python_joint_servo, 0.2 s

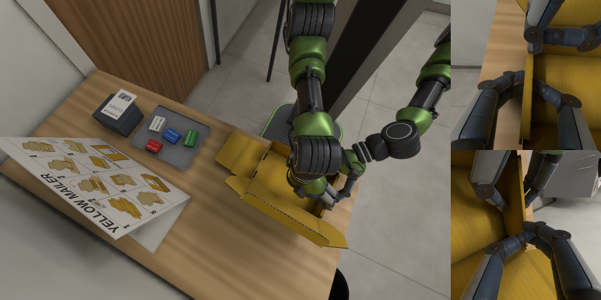R joints -24 23 69 3 -91 -65, 564 93 79, 2 69 -73, 2 73 69, 0, tips 0 6 140, 12 3 144, -12 3 144. L joints -8 -13 95 51 -46 54, 523 106 28, 73 -1 -69, -3 -100 -2, 5, tips 0 15 143, 12 -8 146, -12 -7 144. Torso joints 718. Base. Camera 772 -70 670, -34 -24 -91, -49 87 -5
right.servo_j([-0.412, 0.410, 1.203, 0.054, -1.588, -1.127])
right.gripper.move(0.000)
right.move_thumb(0.000, 0.006, 0.140)
right.move_index(0.012, 0.003, 0.144)
right.move_middle(-0.012, 0.003, 0.144)
left.servo_j([-0.147, -0.221, 1.656, 0.895, -0.809, 0.938])
left.gripper.move(0.005)
left.move_thumb(0.000, 0.015, 0.143)
left.move_index(0.012, -0.008, 0.146)
left.move_middle(-0.012, -0.007, 0.144)
torso.move(0.718)
base.move(0.000, 0.000, 0.000)

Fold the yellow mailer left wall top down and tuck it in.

right.servo_j([-0.420, 0.415, 1.155, 0.033, -1.555, -1.117])
right.move_thumb(0.000, 0.015, 0.135)
right.move_index(0.012, -0.013, 0.139)
right.move_middle(-0.012, -0.007, 0.140)
left.servo_j([-0.144, -0.217, 1.653, 0.895, -0.818, 0.941])
left.gripper.move(0.001)
left.move_thumb(0.000, 0.009, 0.141)
left.move_index(0.012, -0.001, 0.144)
left.move_middle(-0.012, -0.003, 0.142)
torso.move(0.717)
